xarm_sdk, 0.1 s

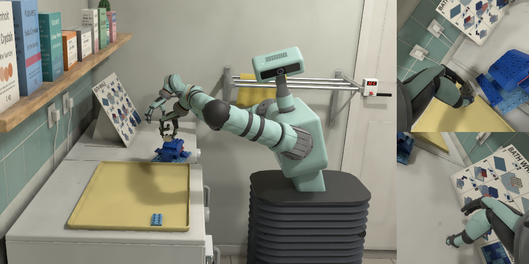R 640 -414 925, -1 0 -100, 86 51 -1, 64, tips 13 1 104, 18 78 105, 3 78 105. L 565 -10 976, 0 1 -100, -97 24 0, 16, tips 13 -20 104, 13 -59 105, 5 -37 53. Base. Camera 497 1695 1527, -3 -95 -30, -100 2 4
right.set_servo_cartesian([639.6, -414.4, 925.4, -179.6, -0.2, 120.6])
right.set_gripper_position(676)
right.move_thumb(13.0, 0.8, 104.1)
right.move_index(18.1, 77.5, 105.5)
right.move_middle(3.3, 77.6, 105.2)
left.set_servo_cartesian([565.5, -10.0, 976.1, 179.8, 0.5, -103.9])
left.set_gripper_position(164)
left.move_thumb(12.7, -19.9, 104.2)
left.move_index(13.0, -58.6, 104.9)
left.move_middle(5.4, -37.5, 53.4)
base.move(0.0, 0.0, 0.0)

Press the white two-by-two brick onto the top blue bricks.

right.set_servo_cartesian([639.6, -414.6, 925.9, -179.7, -0.2, 120.7])
right.set_gripper_position(678)
right.move_thumb(12.3, 0.3, 103.9)
right.move_middle(3.3, 77.4, 105.2)
left.set_servo_cartesian([554.4, -68.0, 970.6, 180.1, 0.2, -105.9])
left.set_gripper_position(1)
left.move_thumb(13.7, -33.9, 100.5)
left.move_index(14.8, -43.9, 101.0)
left.move_middle(5.4, -37.0, 54.0)
base.move(0.0, -0.2, 0.0)
